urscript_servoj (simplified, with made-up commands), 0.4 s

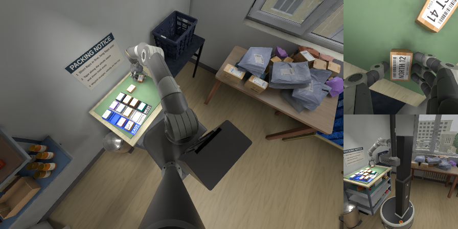R joints 23 85 28 48 -53 64 -56, 762 -144 49, 0 -1 -100, 75 66 -1, 58, tips 0 -42 176, 30 40 178, 0 40 178, -30 40 178. Torso joints 918. Base. Camera -18 120 984, 27 -24 -93, -66 -75 0
servoj([0.4010, 1.4756, 0.4919, 0.8309, -0.9267, 1.1147, -0.9789])
rq_move(158)
set_thumb([0.000, -0.042, 0.176])
set_index([0.030, 0.040, 0.178])
set_middle([0.000, 0.040, 0.178])
set_ring([-0.030, 0.040, 0.178])
set_torso([0.918])
set_base([0.000, 0.000, 0.0000])

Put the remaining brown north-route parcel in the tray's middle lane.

servoj([0.4016, 1.4737, 0.4921, 0.8352, -0.9265, 1.1092, -0.9749])
rq_move(173)
set_thumb([0.000, -0.037, 0.176])
set_index([0.030, 0.035, 0.178])
set_middle([0.000, 0.035, 0.178])
set_ring([-0.030, 0.035, 0.178])
